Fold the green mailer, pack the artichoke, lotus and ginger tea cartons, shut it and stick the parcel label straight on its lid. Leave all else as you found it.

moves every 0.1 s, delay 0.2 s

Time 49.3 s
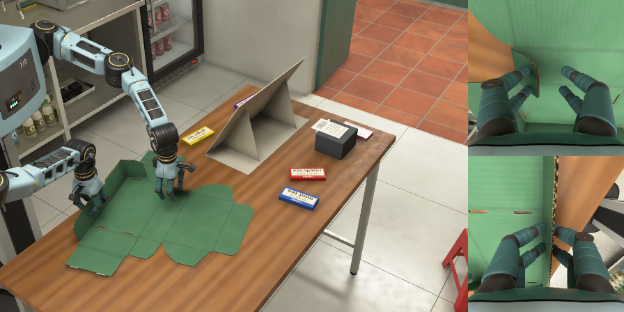C537 R386785562500600500404500527000t519495629i519507630m481506630r481494629e346712499 L444786580500600502472502404045t519530631i519469631m481469631r481530631e401709638

L498501500
Rt500521488i500462467r500535471 L498479508
L497458518
L495449528497500501500
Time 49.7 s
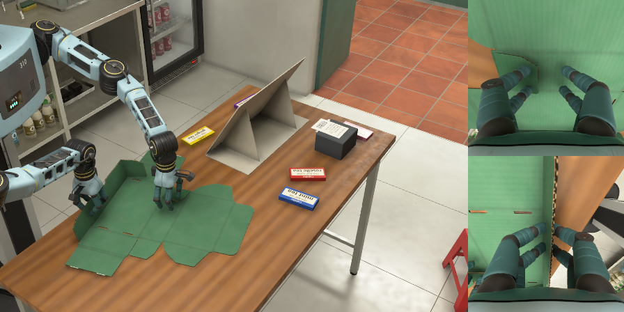C537 R386785562500600500404500527000t519495629i519507630m481506630r481494629e346712499 L443789577500600500472500404045t519530631i519469631m481470631r481530631e400709637

L493452538495500502500m500500499
R499499501501500500500 L489466549491500504500m500499500e514479573
R499498500502500499500e498496497 L486479558488500505500m500499500
R499496499503500499500 L483489565486500507500
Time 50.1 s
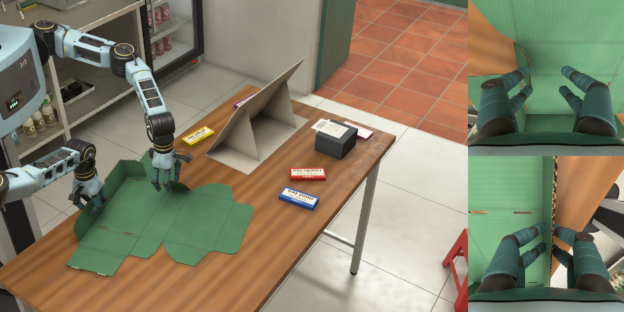C537 R386785562500600500404500527000t519495629i519507630m481507630r481494629e346712499 L442773587500600496472496404045t519530631i519469631m481470631r481530631e408700659

R499495499504500499500 L482493568484500507500
R498495498504500499500 L482498569484500508500
R498495498505500498500 L483502569484500507500
R498495498505500498500 L484509568484500507500
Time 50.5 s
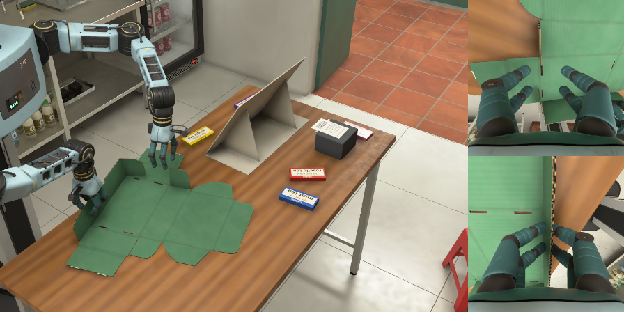C537 R386784561501600504404500527000t519495629i519507629m481507630r481494629e344710497 L436769609494597479472478407045t519530631i519469631m481469631r481530631e403699690

R499495497505500499500 L486514568484500507500
R499497498504500499500 L487519566484500507500
L489523562485500506500
L493529544489499505500
